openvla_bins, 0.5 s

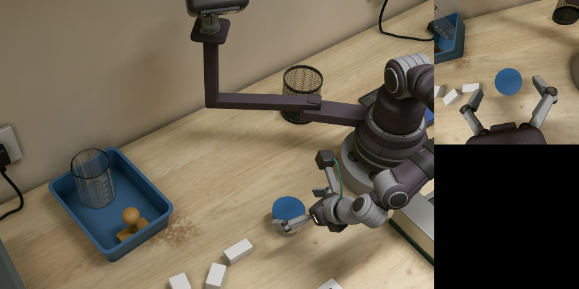R 137 111 1066, -46 7 88, 75 -50 43, 90. Camera 951, -1 -66 -75

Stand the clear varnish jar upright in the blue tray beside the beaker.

123 135 145 128 128 128 207
